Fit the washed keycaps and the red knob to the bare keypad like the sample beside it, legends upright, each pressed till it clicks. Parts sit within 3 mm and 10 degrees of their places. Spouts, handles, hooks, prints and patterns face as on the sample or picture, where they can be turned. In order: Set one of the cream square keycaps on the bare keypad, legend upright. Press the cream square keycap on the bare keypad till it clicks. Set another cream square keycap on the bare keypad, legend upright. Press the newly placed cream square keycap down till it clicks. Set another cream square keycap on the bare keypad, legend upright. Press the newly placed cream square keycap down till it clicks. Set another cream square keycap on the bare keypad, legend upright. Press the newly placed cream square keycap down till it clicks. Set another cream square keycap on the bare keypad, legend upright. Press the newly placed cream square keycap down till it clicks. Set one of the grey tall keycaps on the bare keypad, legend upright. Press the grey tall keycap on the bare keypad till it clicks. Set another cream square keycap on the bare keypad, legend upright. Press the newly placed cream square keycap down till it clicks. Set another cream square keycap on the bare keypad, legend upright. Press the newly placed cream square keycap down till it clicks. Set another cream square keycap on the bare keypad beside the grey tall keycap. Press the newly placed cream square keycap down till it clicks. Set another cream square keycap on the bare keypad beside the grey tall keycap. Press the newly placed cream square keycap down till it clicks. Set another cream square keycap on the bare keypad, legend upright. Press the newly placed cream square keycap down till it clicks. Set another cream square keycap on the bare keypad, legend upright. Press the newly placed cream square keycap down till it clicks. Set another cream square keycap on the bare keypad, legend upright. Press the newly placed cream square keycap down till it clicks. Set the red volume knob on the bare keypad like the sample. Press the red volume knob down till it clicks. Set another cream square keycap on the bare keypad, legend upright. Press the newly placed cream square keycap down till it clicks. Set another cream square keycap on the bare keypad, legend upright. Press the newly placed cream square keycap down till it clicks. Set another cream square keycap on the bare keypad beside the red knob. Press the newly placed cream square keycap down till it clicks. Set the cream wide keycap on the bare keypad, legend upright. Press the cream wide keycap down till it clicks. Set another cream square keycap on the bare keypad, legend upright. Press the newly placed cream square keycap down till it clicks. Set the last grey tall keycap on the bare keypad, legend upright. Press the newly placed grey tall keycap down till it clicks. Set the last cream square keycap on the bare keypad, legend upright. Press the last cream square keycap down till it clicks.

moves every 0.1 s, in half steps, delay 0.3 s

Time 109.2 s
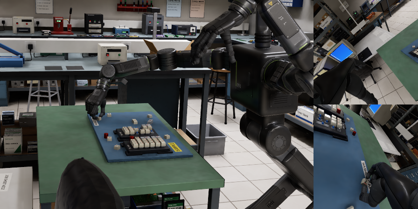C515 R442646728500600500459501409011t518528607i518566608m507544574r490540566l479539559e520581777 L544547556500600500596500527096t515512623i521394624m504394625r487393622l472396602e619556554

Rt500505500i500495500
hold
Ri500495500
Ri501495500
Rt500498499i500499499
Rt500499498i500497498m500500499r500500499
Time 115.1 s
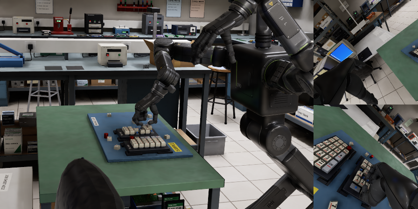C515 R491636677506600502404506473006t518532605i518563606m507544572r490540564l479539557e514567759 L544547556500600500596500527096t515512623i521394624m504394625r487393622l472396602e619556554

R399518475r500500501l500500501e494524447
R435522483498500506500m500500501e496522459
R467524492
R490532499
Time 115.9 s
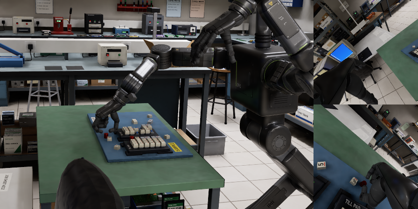C515 R457644667500600500404500473011t517528607i517566608m506544574r490540566l479539560e512575745 L544547556500600500596500527096t515512623i521394624m504394625r487393622l472396602e619556554

hold
hold
hold
hold
hold
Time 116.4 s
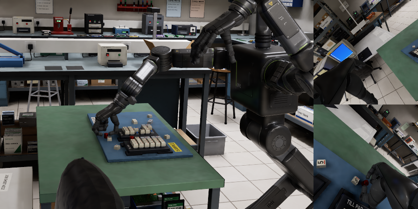C515 R457645667500600500404500473011t517528607i517566608m506544574r490540566l479539560e512576745 L544547556500600500596500527096t515512623i521394624m504394625r487393622l472396602e619556554

hold
Rt500505500i500495500
hold
Ri501495500
Ri501495500
Rt500498499i500498499
R502498504t501501498i501497498m500500498r500501498l500501499
Rt501504497i501495497m500500497r500500497l501500497
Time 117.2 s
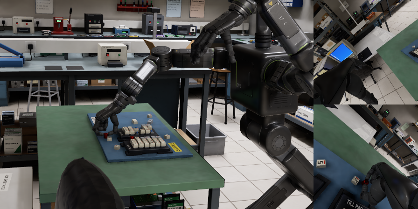C515 R457645667500600500404500473005t517532607i518561608m506544574r490540566l479539560e512576745 L544547556500600500596500527096t515512623i521394624m504394625r487393622l472396602e619556554

Rm500500497
R501494501t500506498i500494498m500500497r500500497l501500497
R503490503m500500497r500500497l501500497
R513478512m500500497
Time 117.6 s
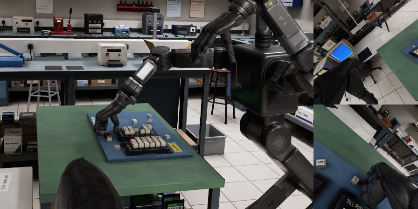C515 R457645668500600500404500473005t518532606i519560607m506544572r491540564l479539558e512576745 L544547556500600500596500527096t515512623i521394624m504394625r487393622l472396602e619556554

R533460529i501494497m500500497r499500497l500500498
R557450548m500500497l500500498
R575452563e513462581
R573468562m500500497r500501498l500501498e516470573
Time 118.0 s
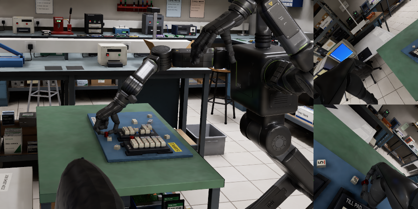C515 R459642669499600500404500473004t517533606i518560608m506544568r491540561l480539555e512573749 L544547556500600500596500527096t515512623i521394624m504394625r487393622l472396602e619556554

R551490545
R528506525
Rm500501498r500501499l500501499
hold
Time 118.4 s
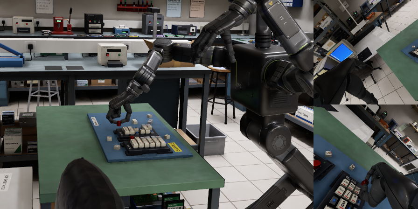C515 R472634680499600500404499473004t517533606i518560608m506544565r490540558l479540552e515568763 L545546556500600500596500527096t515512623i521394624m504394625r487393622l472396602e619556554

hold
Rr500501499l500501499
R503500503t501504498i501495498l500501500
R503512503t500501499i500498499l500500501
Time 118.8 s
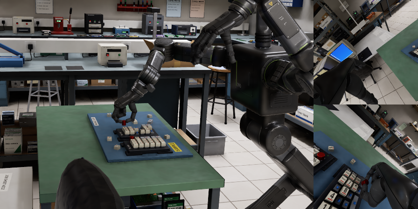C515 R474636682499600500404500473005t517533606i518560608m506545563r490541557l478541551e515568764 L544547556500600500596500527096t515512623i521394624m504394625r487393622l472396602e619556554

R502524504499502499500t500499500i500501500r500499501l500499501
R502520504t500498500l500499500
Rt500497500i500502500
R501498501t500497500i500502500
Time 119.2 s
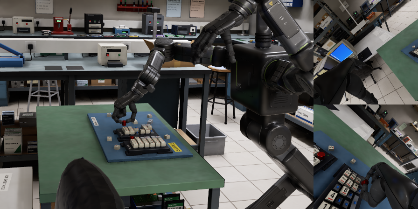C515 R474637682500600500404500473005t518533606i518560608m506545563r490542556l478541551e515570764 L544547556500600500596500527096t515512623i521394624m504394625r487393622l472396602e619556554

R503492503t499495500i499507499m500499502r500500501l501500501
R507476504501500499500i499505499m500499506r500499504l501499504
R512462508501500496500t500498500m500498507l501499503
R525472514502500491500i500501500m500499507r500500506l500499506
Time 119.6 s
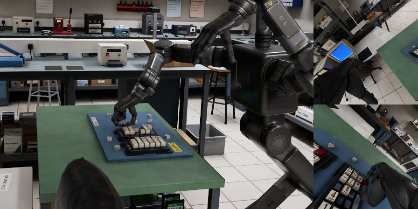C515 R474639682500600500403500474010t518529606i518563608m506545563r490541557l478541551e515570764 L544547556500600500596500527096t515512623i521394624m504394625r487393622l472396602e619556554

R532494518502500489500m500500506
R525508514502500491500e502494504
R510512506r500500502
R501518501l501500501
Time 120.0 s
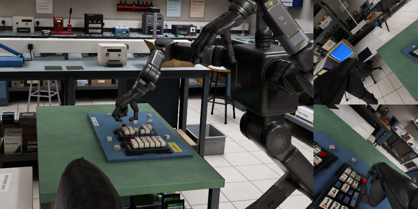C515 R478634684504600501403504474014t517526606i517567607m506543571r491540562l478539557e516568767 L544547556500600500596500527096t515512623i521394624m504394625r487393622l472396602e619556554

R501526501501500499500m500500501r500500502
R501530501
R503538503501500496500
R506536502i499502504
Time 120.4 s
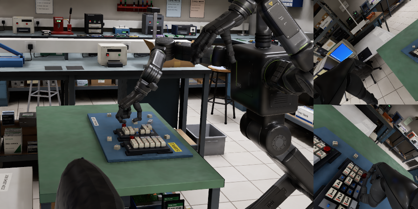C515 R480637685506600502404507474013t517526606i518566606m506543574r491540565l479539559e515568766 L544547556500600500596500527096t515512623i521394624m504394625r487393622l472396602e619556554

Ri499504507
R510532504i498505508
Ri498506509
Ri498507510
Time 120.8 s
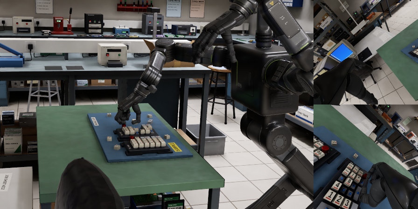C515 R479638684505600500403505475012t517526606i518564602m506543574r491541566l479539559e515569766 L545547556500600500596500527096t515512623i521394624m504394625r487393622l472396602e619556554

R507516507t500501500i499505506
R506488511t500503499i499502504m500500499r500500499l500500499
R492476536504498496500t500506498i500498501m500500497r500500497l500500497
R470480573t501507498i501495498e522486557
R458490602500498503500t500499501i500500501m500500501r500500501l500500501e531494573
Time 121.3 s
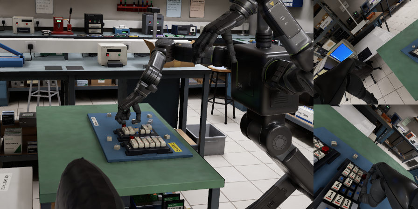C515 R480637685506600501404506474013t517527606i518566606m506543574r491541566l479539559e516569767 L545547556500600500596500527096t515512623i521394624m504394625r487393622l472396602e619556554

R453502616499498504500l500500502e540498581
R449506621499498504500
R448510619499498504500i500501500l500500501
R449516618499498504500
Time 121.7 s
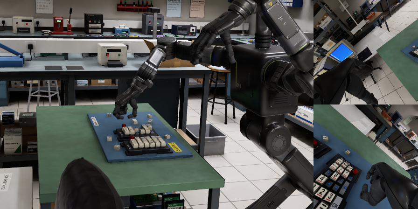C515 R473635700506600502404506473007t518531605i518564607m506543573r491540565l479539558e522567781 L544547556500600500596500527096t515512623i521394624m504394625r487393622l472396602e619556554

R448516619498498506500
R452516612e535504542
R457514603499500504500
R467512580500500506500
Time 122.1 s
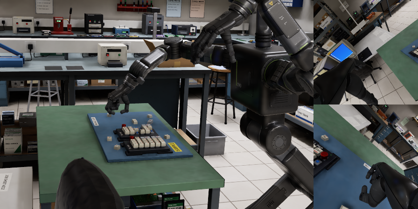C515 R462638724503600501404503472011t517528606i518566608m506543574r491541566l479539559e530570794 L544547556500600500596500527096t515512623i521394624m504394625r487393622l472396602e619556554

R479514554
R489516528
R496524510
R499522501
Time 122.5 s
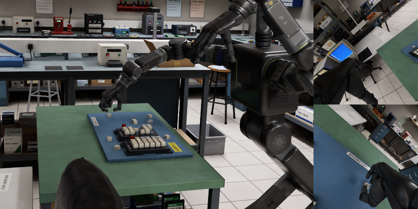C515 R453641744500600500404500472011t517528606i518566608m506543574r491541566l479539559e535571799 L544547556500600500596500527096t515512623i521394624m504394625r487393622l472396602e619555554

R501512499
hold
hold
Rt500503500i500497500
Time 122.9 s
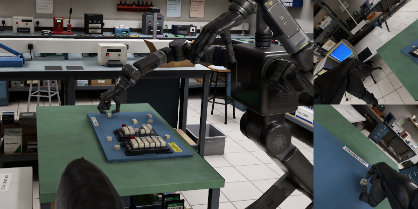C515 R453645745500600501404500471011t517528606i518566608m506543574r491541566l479539559e534573799 L544547556500600500596500527096t515512623i521394624m504394625r487393622l472396602e619555554

Rt500505500i500495500
hold
Ri500495500
Ri501495500
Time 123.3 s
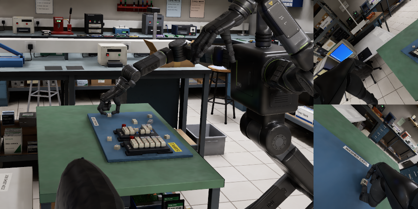C515 R453646745500600501404500472008t517531606i518564608m506543574r491541566l479539559e534573799 L544547556500600500596500527096t515512623i521394624m504394625r487393622l472396602e619555554

Rt500499500i500497500
Rt500499499i500498499
Rt501502497i501497497m500500498r499500497l500500498
Rt501505497i501495497m500500497l501500497
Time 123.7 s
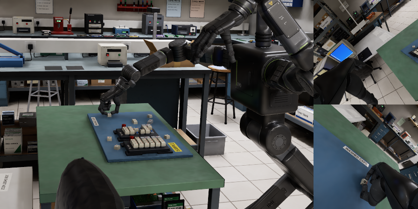C515 R453645745500600501404500472004t517532607i518560609m506543574r491541566l479539559e534573799 L544547556500600500596500527096t515512623i521394624m504394625r487393622l472396602e619555554

R503494500m500500497
R505490494500504500500t500506498i501493497m500500497r500500497l501501497
R514482478500518500500m500500497
R526476456500532500500m500500497r500500497l500500498
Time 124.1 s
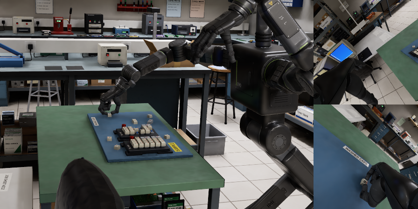C515 R453645745500600501404500472004t518532606i518560608m506543571r490540563l479539557e535573799 L544547556500600500596500527096t515512623i521394624m504394625r487393622l472396602e619555554

R537474431500546500500m500500497r500500497l500500498e473488470
R543476415500558500500e457488452
R548478406500566500500m500500497r500501497l500501498e445492430
R549480402500568500500e439496412
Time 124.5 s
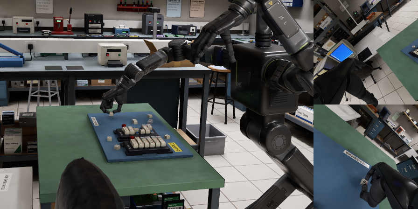C515 R457642737500600500400500491004t518532607i518560608m506543568r490540560l479540554e532571796 L544547556500600500596500527096t515512623i521394624m504394625r487393622l472396602e619555554

R551482403500568500500e438496395
R552486405500568500500m500501498r500501498l500501498e442500379
R554486403501570499500e448506369
R551486403501568499500e459512365
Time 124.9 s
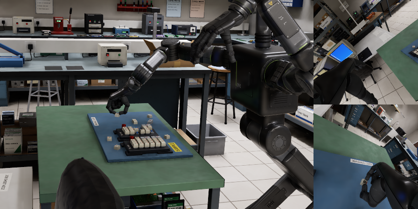C515 R468637715500600500409500543004t518532607i518560608m506543565r490541557l478541552e521570780 L544547556500600500596500527096t515512623i521394624m504394625r487393622l472396602e619556554

R554490403500568497500m500501499r500502499e472504366
R552492405499566499500e483486362
R547494414500562500500e495476370
R541498424500556500500e504478384
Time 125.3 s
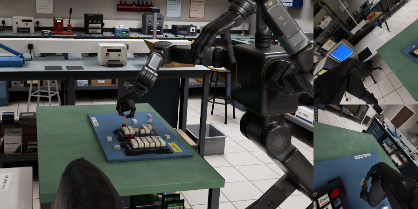C515 R479635695500600500440500580005t518532607i518560608m506545563r490543556l478542551e512571753 L544547556500600500596500527096t515512623i521394624m504394625r487393622l472396602e619556554

R531502444500542500500e509486414
R519506469500526500500e508496448
R509506490e504500477
R504502498
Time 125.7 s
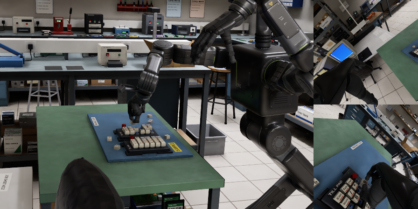C515 R486635681500600500469500595005t518532607i518560608m506545563r490543555l478542550e513567730 L544547556500600500596500527096t515512623i521394624m504394625r487393622l472396602e619556554

hold
hold
hold
R500510503499498501500t500503499i501497499
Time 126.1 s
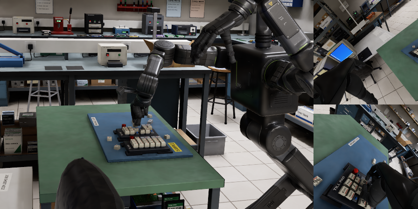C515 R487636680500600501473500596005t518532607i518560608m506545563r490543555l478542550e513567727 L544547556500600500596500527096t515512623i521394624m504394625r487393622l472396602e619556554

R500518503497496500500t501500500i500499500
R502516504t500499500i500501500
R502504504500498500500t500498500i500502500
Rt500497500i500503500
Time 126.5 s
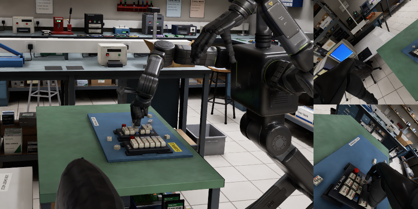C515 R487638679500600500472500596005t518532607i518560608m506545563r490543555l478542550e513568727 L544547556500600500596500527096t515512623i521394624m504394625r487393622l472396602e619556554

R501496501t499495501i499505500m500500501r500499501l500500501
R504486496497500500500t499493501i499506500m500499505r500499502l500499501
R505478488496500499500t499496500m500498507r500498506l501498505
R511484478491500498500t499499499m500498508r500499504l501497505
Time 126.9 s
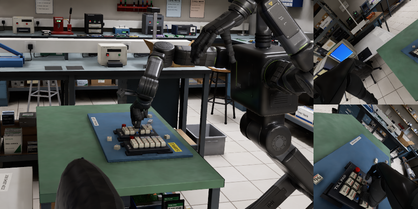C515 R487639680500600500471500596011t518528607i518564608m506545563r490543556l478542551e513569728 L544547556500600500596500527096t515512623i521394624m504394625r487393622l472396602e619556554

R515496471489500498500m500500506r500499507l501499506
R511506478491500498500m500501504r500499505
R505510491t500501500r500499505l500501503
R501516501r500500502l500500502
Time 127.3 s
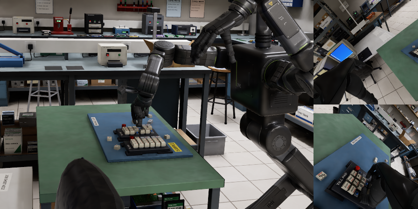C515 R489636675501600495471505596015t517525607i517567608m506543572r490541561l479539556e513568727 L544547556500600500596500527096t515512623i521394624m504394625r487393622l472396602e619556554

R500522503497500500500m500500501r500500501
R502526504
R501532501
R503532500i499503504
